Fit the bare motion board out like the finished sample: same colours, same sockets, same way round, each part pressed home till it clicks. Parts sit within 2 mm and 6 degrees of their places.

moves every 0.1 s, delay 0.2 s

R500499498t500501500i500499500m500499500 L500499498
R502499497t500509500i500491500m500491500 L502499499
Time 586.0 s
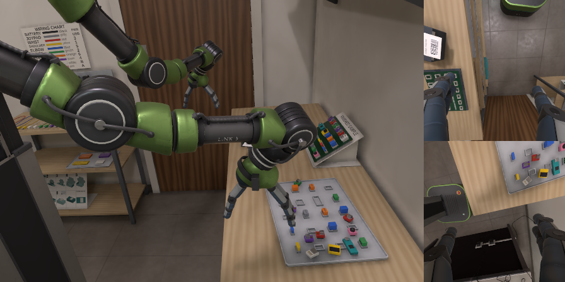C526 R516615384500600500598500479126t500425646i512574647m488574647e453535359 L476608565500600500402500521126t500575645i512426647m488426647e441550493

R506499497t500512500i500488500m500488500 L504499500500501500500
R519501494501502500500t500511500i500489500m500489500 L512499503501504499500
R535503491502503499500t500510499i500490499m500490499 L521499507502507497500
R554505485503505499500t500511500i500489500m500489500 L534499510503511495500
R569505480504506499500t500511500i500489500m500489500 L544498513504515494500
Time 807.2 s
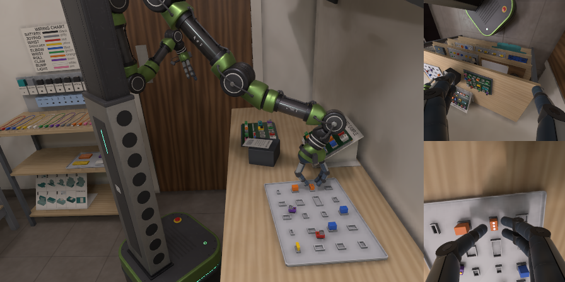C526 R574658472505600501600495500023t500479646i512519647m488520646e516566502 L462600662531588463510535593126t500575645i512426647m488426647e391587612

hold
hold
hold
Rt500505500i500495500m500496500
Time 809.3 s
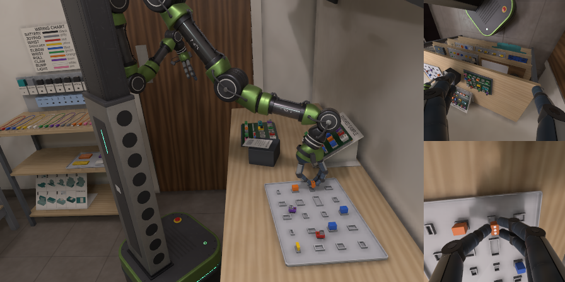C526 R574655472514599498599486502009t500487645i512513646m488514646e509571505 L462600662531588463510535593126t500575645i512426647m488426647e391587612

R491490525499499489500
R488497539501499490500
R483496553502500490500
R479492564504501490500
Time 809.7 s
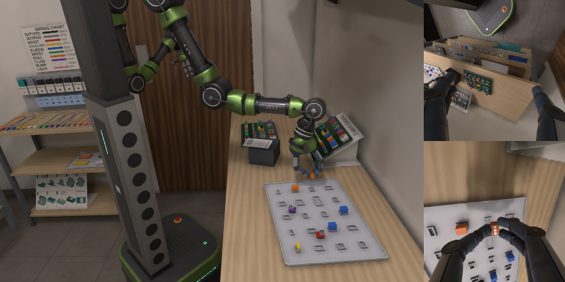C526 R574650478529596494596472506009t500487645i512513646m488514646e496579511 L462600662531588463510535593126t500575645i512426647m488426647e391587612

R475488569505502490500
R473487571506503490500
R471484571508504490500
R470480570509504491500
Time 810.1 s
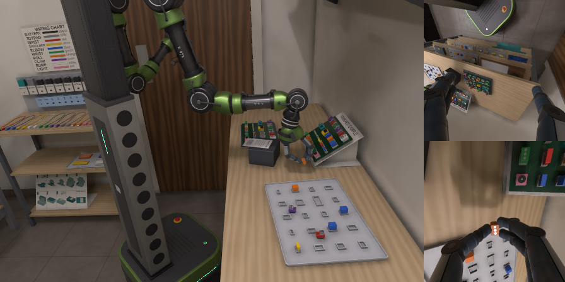C526 R571647501540591495592460504009t500487645i512513646m488514646e482585520 L462600662531588463510535593126t500575645i512426647m488426647e391587612

R468475569511505493500
R467472569512505495500
R465477568513505498500
R464486567512505502500
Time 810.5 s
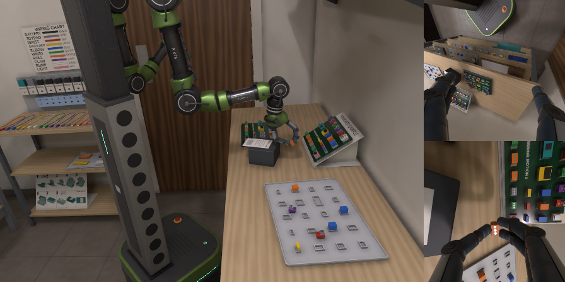C526 R566640527551586499586449495009t500487645i512513646m488514646e468587525 L462600662531588463510535593126t500575645i512426647m488426647e391587612

R463501567509504508500
R463514567506503513500
R461525566502501516500
R459530566500500518500
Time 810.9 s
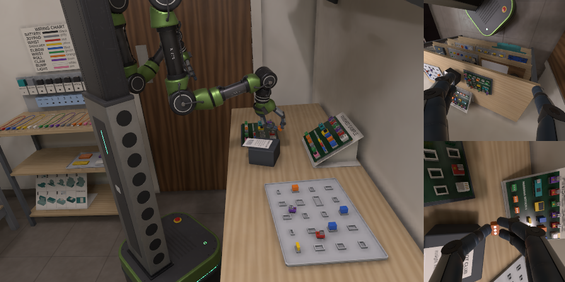C526 R558636553550586507586452484009t500488645i512513646m488514646e461587526 L462600662531588463510535593126t500575645i512426647m488426647e391587612

R457526565497498517500
R455519565496498516500
R453510564496497514500
R452504563495497513500
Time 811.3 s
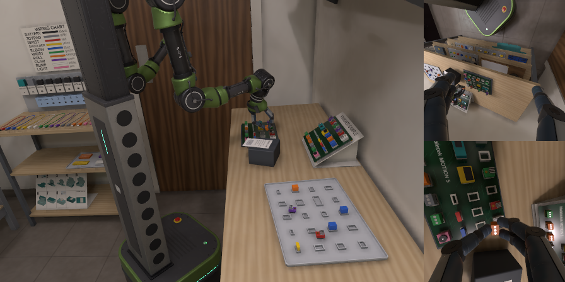C526 R548646578532594508594469483009t500488645i512513646m488514646e468587529 L462600662531588463510535593126t500575645i512426647m488426647e391587612

R453500558495497511500
R456499553494497509500
R464502542494497508500
R474506530495497506500
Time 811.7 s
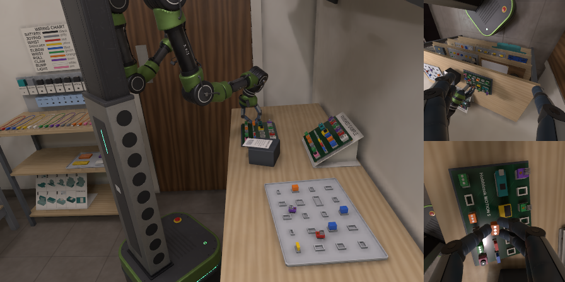C526 R535648602517598505598483486009t500488645i512513646m488514646e477585539 L462600662531588463510535593126t500575645i512426647m488426647e391587612

R485512517496497505500i500491497
R493515508497497503500
R498513502498498502500
hold
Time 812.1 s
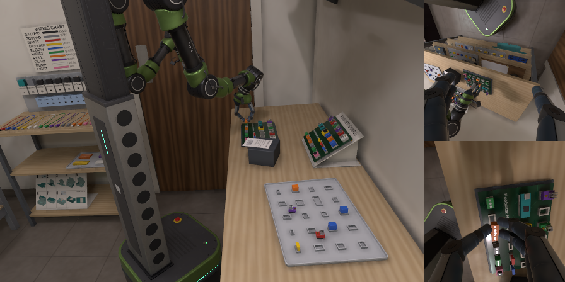C526 R529651613509600500599491491009t500488645i512513646m488514646e482582548 L462600662531588463510535593126t500575645i512426647m488426647e391587612

hold
hold
hold
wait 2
R500500499
